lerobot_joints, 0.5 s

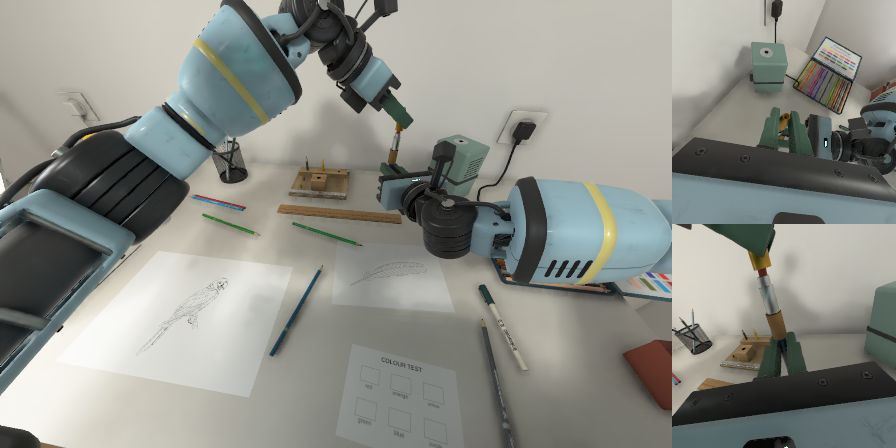R joints 136 31 -109 106 -4 -54 -72, 704 -51 125, 94 34 -9, 34 -94 -1, 10. L joints 130 7 -56 58 -90 73 -22, 698 -57 231, 26 -71 -65, -94 -34 0, 14. Torso joints 207. Base. Camera 258 10 368, 73 9 -68, 12 -99 0
{"right_j1.pos": 136.2, "right_j2.pos": 30.6, "right_j3.pos": -109.3, "right_j4.pos": 106.2, "right_j5.pos": -4.1, "right_j6.pos": -54.3, "right_j7.pos": -72.2, "right_grip.pos": 9, "left_j1.pos": 130.1, "left_j2.pos": 7.0, "left_j3.pos": -56.1, "left_j4.pos": 57.6, "left_j5.pos": -90.1, "left_j6.pos": 73.0, "left_j7.pos": -21.6, "left_grip.pos": 12, "t1.pos": 206.6, "forward.pos": 0.0, "left.pos": 0.0, "turn_left.pos": 0.0}

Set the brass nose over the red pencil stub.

{"right_j1.pos": 136.2, "right_j2.pos": 30.6, "right_j3.pos": -109.3, "right_j4.pos": 106.2, "right_j5.pos": -4.1, "right_j6.pos": -54.3, "right_j7.pos": -72.2, "right_grip.pos": 0, "left_j1.pos": 129.8, "left_j2.pos": 7.2, "left_j3.pos": -56.2, "left_j4.pos": 57.9, "left_j5.pos": -90.2, "left_j6.pos": 72.8, "left_j7.pos": -21.6, "left_grip.pos": 0, "t1.pos": 206.6, "forward.pos": 0.0, "left.pos": -0.1, "turn_left.pos": 0.0}
